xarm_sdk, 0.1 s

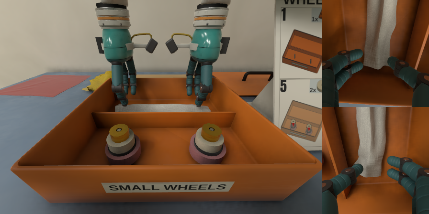R 481 -94 59, 1 0 -100, 100 0 1, 39, tips 0 -29 145, 12 27 146, -12 27 146. L 484 90 60, 2 0 -100, -100 -1 -2, 40, tips 0 29 146, 12 -28 146, -12 -28 147. Base. Head 0 32. Camera 198 0 199, 85 0 -53, 0 -100 0
right.set_servo_cartesian([480.9, -93.7, 59.3, 179.4, 0.1, 89.9])
right.set_gripper_position(260)
right.move_thumb(0.0, -28.7, 145.0)
right.move_index(11.5, 27.0, 146.2)
right.move_middle(-11.5, 27.0, 146.1)
left.set_servo_cartesian([484.0, 90.0, 59.6, -178.8, 0.2, -89.3])
left.set_gripper_position(268)
left.move_thumb(0.0, 28.7, 145.7)
left.move_index(11.5, -28.2, 146.4)
left.move_middle(-11.5, -28.3, 146.7)
base.move(0.0, 0.0, 0.0)
head.move(-0.1, 32.1)

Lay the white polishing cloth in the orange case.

right.set_servo_cartesian([480.9, -93.7, 64.3, 179.5, 0.1, 90.0])
right.set_gripper_position(265)
right.move_thumb(0.0, -28.9, 144.9)
right.move_index(11.5, 27.6, 146.3)
right.move_middle(-11.5, 27.7, 146.2)
left.set_servo_cartesian([484.0, 90.1, 64.6, -178.9, 0.2, -89.3])
left.set_gripper_position(269)
left.move_thumb(0.0, 28.2, 145.4)
left.move_index(11.5, -28.3, 146.0)
left.move_middle(-11.5, -28.5, 146.7)
base.move(0.2, 0.2, 0.0)
head.move(0.1, 32.1)
